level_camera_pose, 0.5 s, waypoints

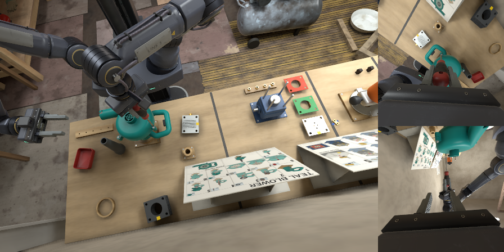R -488 552 222, 100 7 1, -1 1 100, 45. L -214 538 259, 1 100 0, -69 1 -72, 32. Base. Camera 888, -10 93 34, 99 10 0
R378638305600507501499501600045 L447634315501600500431501428032 B500500500

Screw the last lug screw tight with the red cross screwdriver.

L446635316500600500539500408022
